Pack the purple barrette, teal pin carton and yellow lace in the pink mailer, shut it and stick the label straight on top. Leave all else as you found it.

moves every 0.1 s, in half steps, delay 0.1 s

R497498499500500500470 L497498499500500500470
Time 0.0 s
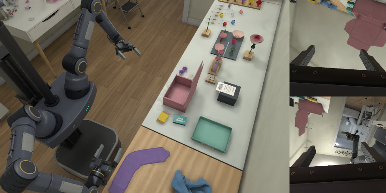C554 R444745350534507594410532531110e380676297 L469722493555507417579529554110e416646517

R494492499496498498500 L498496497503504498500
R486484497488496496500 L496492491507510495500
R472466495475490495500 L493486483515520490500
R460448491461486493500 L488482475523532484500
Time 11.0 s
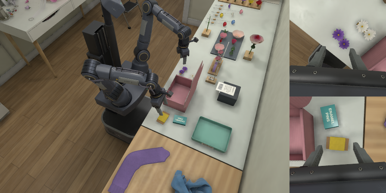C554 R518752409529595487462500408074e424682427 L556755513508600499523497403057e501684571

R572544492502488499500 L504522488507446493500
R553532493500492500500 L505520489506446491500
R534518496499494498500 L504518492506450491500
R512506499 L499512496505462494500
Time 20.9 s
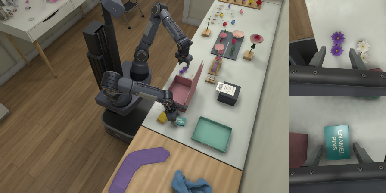C554 R537777404531595491473500404074e447689414 L558762509513598514574500433057e515688568

R498498501
hold
R498498501499500498496
hold
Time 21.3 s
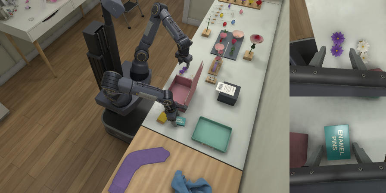C554 R537777404531595491473500404066e447689414 L558762509513598514574500433057e515688568

R498498501500500500496
hold
R498500501500500500496
hold
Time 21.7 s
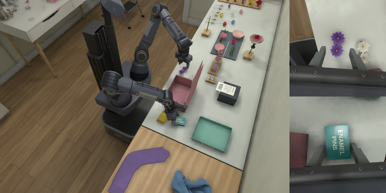C554 R537777404531595491473500404058e447689414 L558762509513598514574500433057e515688568

R500500500500500500496
hold
R498498501500500500496
hold
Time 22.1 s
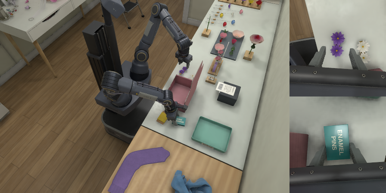C554 R537777404531595491473500404055e447689414 L558762509513598514574500433057e515688568

R497498499500500500496
hold
hold
hold
R498486501500500500506
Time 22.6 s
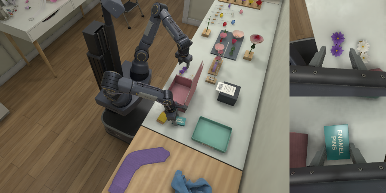C554 R537777404531595491473500404054e447689414 L558762509513598514574500433057e515688568

R498472504
R484454516500502500500
R466440528500504500500
R450436544500506500500 L498498501
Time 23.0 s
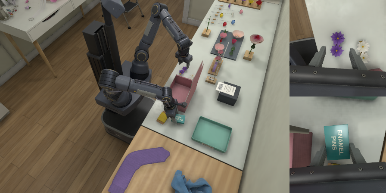C554 R534770406531595491472500404054e444687416 L558762509513598514574500433057e515688568

R438438554501506502500
R434442559502508503500
R435442564502508503500
R442442568501508504500
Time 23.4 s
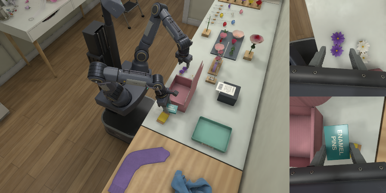C554 R522757418530595490467500406054e430683424 L558762509513598514574500433057e515688568

R462444572499510503500
R506464573501510502500
R548488571502510503500
R573516561502508503500
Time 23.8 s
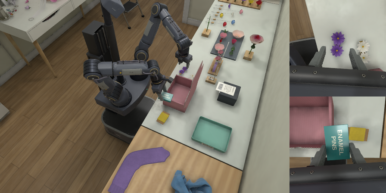C554 R518748433527595488461500408054e424682428 L558762509513598514574500433057e515688568

R582530553501508502500
R578534546500508500500e607518483
R570532542502506499500
R549522529502504499500
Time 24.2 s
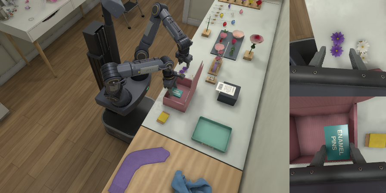C554 R535754444524596487455499411054e447684423 L558762509513598514574500433057e515688568

R528512517
R510504508
R502502503
hold
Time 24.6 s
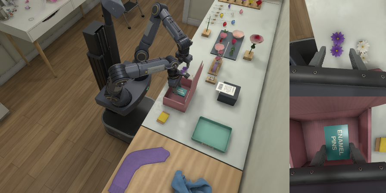C554 R541757447524596487454500411054e456687423 L558762509513598514574500433057e515688568

hold
R499510498
R499524498
R502546496
R504560495
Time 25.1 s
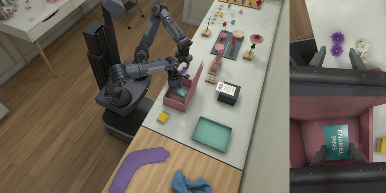C554 R541759447524596487454500411054e457687423 L558762509513598514574500433057e515688568

R502560496
R501550497
R499536498
R497528499500498500510
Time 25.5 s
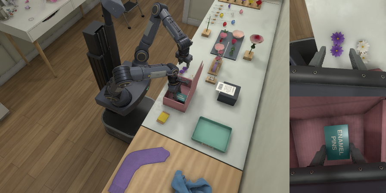C554 R542772446524596487454500411054e461689422 L558762509513598514574500433057e515688568

R498514501500498500509
hold
hold
hold
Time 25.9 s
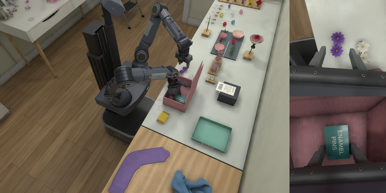C554 R542776446524596487455500411063e463689422 L558762509513598514574500433057e515688568

hold
R496486501 L498508501
R494470502 L499520503500502500500
R491446504 L501536504
R489428505500502500540 L501548504500504500500e524512503
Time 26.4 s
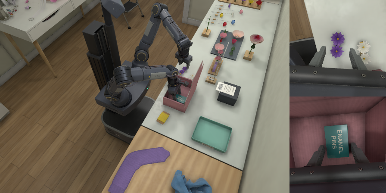C554 R542773446524596487455500411063e461689422 L558764509513598514574500432057e515688568

R482416498500502500540 L503548505
R472418488499502498540 L503542505
R456442460499502498540 L501532504
R442466433499504498530 L501522502500500500496
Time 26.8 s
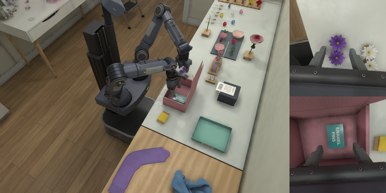C554 R538756446525596487454500411079e452685424 L559774510513598514573500431057e520690568

R433486415499506498500 L500512500
R434496414499506498500 L498502501
R434502414498506497500
R438510416498506497500
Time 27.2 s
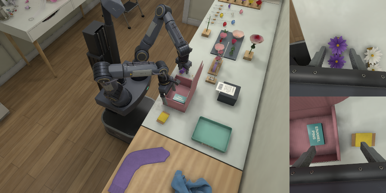C554 R525752429526596485451500413109e434683424 L559778510513598514573500431057e521691568

R444528429498506497500 L500498500500500500496
R460542448499506498500
R474542469499506498500 L498500501500500500496
R489530491
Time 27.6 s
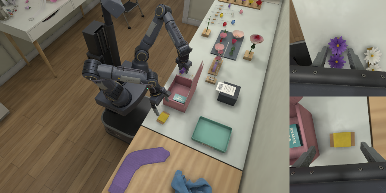C554 R514758414527595483447500415109e422682428 L560777510513598514573500431049e521691568

R494516499 L498498501500500500496
hold
L497498499499500498496
hold
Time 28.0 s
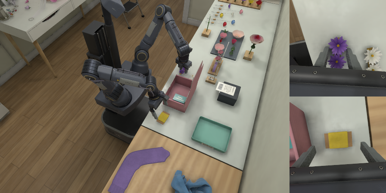C554 R512762412527595483446500416109e422682428 L560777510513598514573500431041e521691568

L498500501500500500496
L500498500
L500486500500500500496
L498472501499502498506
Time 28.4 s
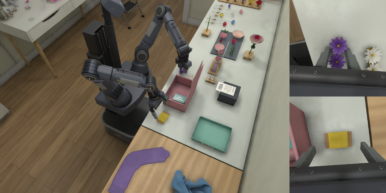C554 R512762412527595483446500416109e422682428 L559777510513598514573500431037e521691568

L493454497497512492506
L488442493494522485506
L483444490488532479506
L482452488484536477506
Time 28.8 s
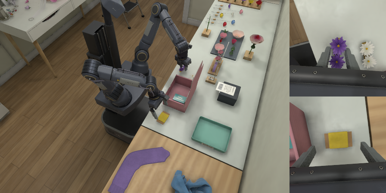C554 R513762412527595483446500416109e422682428 L558769509520598510566494425034e512687569

L480456485484540480506
L477458480483540482500
L478460474484542487506
L481462469483544490500
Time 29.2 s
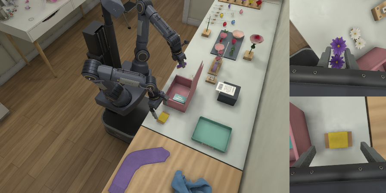C554 R512762412527595483446500416109e422682428 L554759506535593490540476412033e486681569

L485464460485546496506
L485468452488546501500
L486476444493546505500
L491480436498548508506
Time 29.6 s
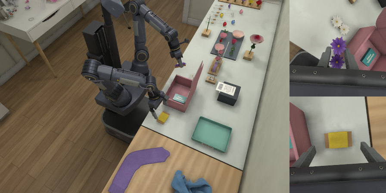C554 R512762412527595483446500416109e422682428 L551751497532590469509465407032e479681570

L495486428507546510500
L497492425514544510500
L500500422522540504500
L504508425529536500500
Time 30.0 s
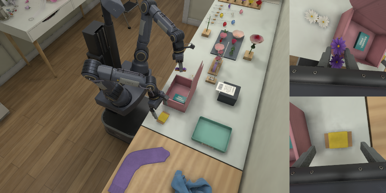C554 R512762412527595483446500416109e422682428 L549748483514593465479469407031e501683569

L509524431532528490506
L512538439531522486500
L510536457524514486500
L508526476515508490500
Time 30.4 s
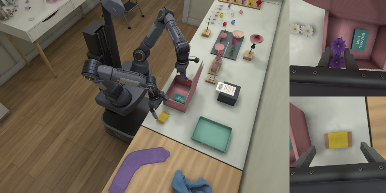C554 R513762412527595482446500416109e422682428 L552753467512598485458491410031e526691552

L503512491507502493500
hold
hold
hold
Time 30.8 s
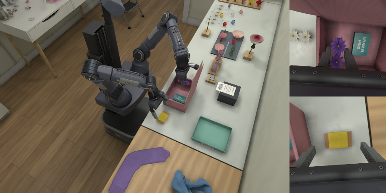C554 R512762412527595483446500416109e422682428 L553757464517598492455501411031e529692546

L500512500498502501500
L503526498
L509548496500502500500e522516493
L511564495500502500500e527522489
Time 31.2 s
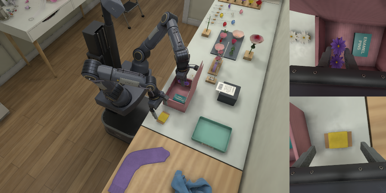C554 R512762412527595483446500416109e422682428 L553760464517598491454500411031e530693545

L509564496500502500500e524520489
L503552498
L502536499
L500528500500502500510
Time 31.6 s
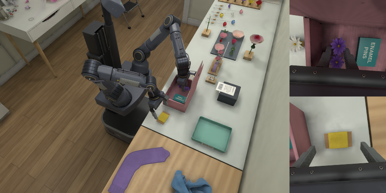C554 R512762412527595483446500416109e422682428 L555773462517598491453500412031e535697543

L499514503
L499504503
hold
hold
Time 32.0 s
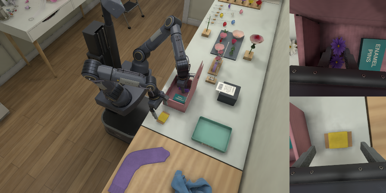C554 R512762412527595483446500416109e422682428 L556777463516598491452500412033e536698543

hold
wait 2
R502508499 L497486502
R503520498 L494470502
R507536495 L491446504
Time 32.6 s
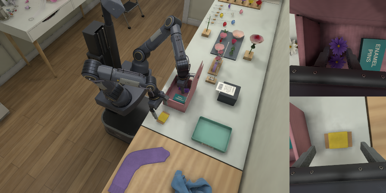C554 R513763412527595483446500416109e422682428 L555776463516598491452500412041e536698543

R508546494 L490426507499500498496
R510544493 L490416510498502497500
R508540494 L488412515497506492500e467476530
R507530495 L490414528490516482500e451470555
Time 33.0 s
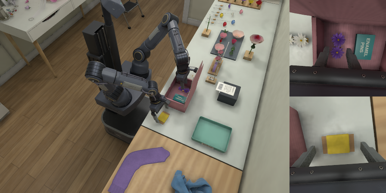C554 R515772411527595483446500416109e428683425 L554761464518598490451500413041e530693546

R505524497500500500496 L491412540484526470500e423462582
R503512501 L490416546481532465500
L493420543481534465500
L495422542480538467500
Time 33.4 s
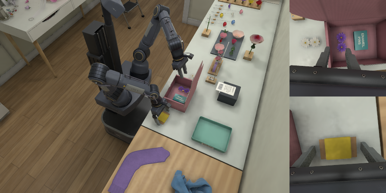C554 R516777410527595483446500416109e432683423 L552743471533591476437502422037e514686561

R498498501499500498496 L496426537483540471500
L504426534483542471500
R498498501500500500496 L510428529485544474500
L521430524487546477500
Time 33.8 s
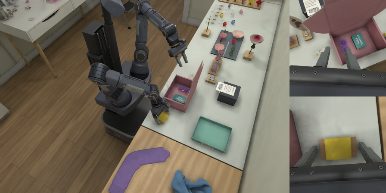C554 R516777410528594482446500416101e432683423 L552727479542577453419509443037e482681571

R500498500500500500496 L533434516489550481500
L548444506497552488500
R500500500500500500496 L561458497505552494500
R498500501 L570474489513552501500
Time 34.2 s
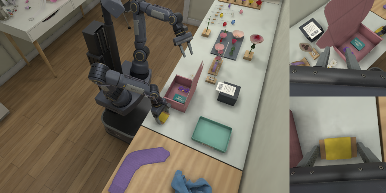C554 R516777410528595483446500416093e432683423 L558713483531568434405518473037e482682573

R498500501498500501496 L565492482521548505500
L554512480527544508500
L545528477533540509500
L532540476536534510500
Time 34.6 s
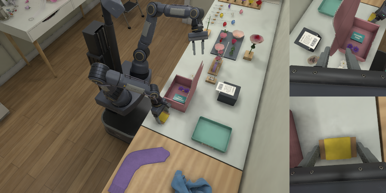C554 R516777410527595482446500416090e432683423 L573711480504578438402515512037e511685563

R497500499500500500506 L525544476537530509500
L516536484531522506500
L508524490521514503500
L502512496511506502500
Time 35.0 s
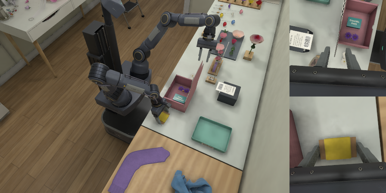C554 R516777410527595482446500416089e431683423 L579720475487591461407502536037e530693546

hold
hold
hold
R498488501
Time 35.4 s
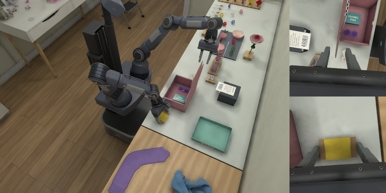C554 R516777410527595482446500416089e432683423 L579722474485593466408499539037e532695542

R500474500
R505450504502500499500
R507432507
R516418516503500501500
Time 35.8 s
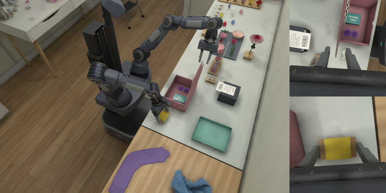C554 R517771410527595483446500416089e429683424 L579721474485593466408499538037e532695542

R527414525504500499500
R539426543504496499500
R549444561502492499500
R555466574502492499500
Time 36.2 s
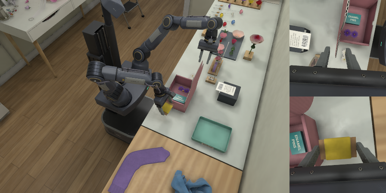C554 R522754416528595486447503416089e429682425 L579721474485593466408499538037e532695542

R557482580499490498500e561508483
R557498580
R555506577497496499500
R547518569497498499500
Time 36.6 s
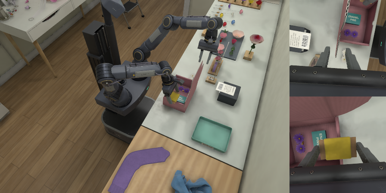C554 R534750432529595487452502413089e442684422 L579721474485593466408499538037e532695542

R541528557497500499500
R526526535497500499500
R514520520
R503510508
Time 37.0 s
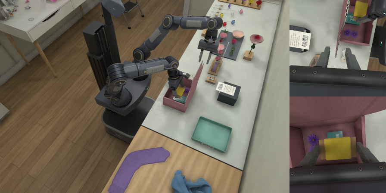C554 R543755444528595485452500412089e455686424 L580722474485593466408499538037e532695542

hold
R498500501
hold
R499500498
R499508498
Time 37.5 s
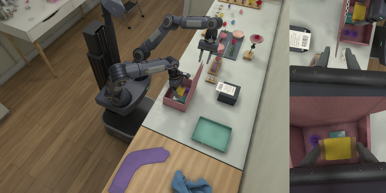C554 R544757445529595485452500412089e457686424 L579721474485593465408499538037e532695542

R502520499500498500500
R503536498500496500500
R505550497500496500500
R505550497
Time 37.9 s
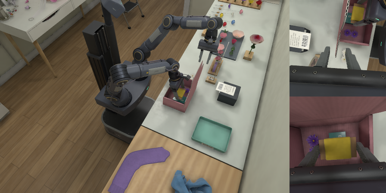C554 R545761445529595485454500411089e458687423 L579721474485593465408499538037e532695542

R502540499
R498532501
R497522499500498500510
R497512499500498500509
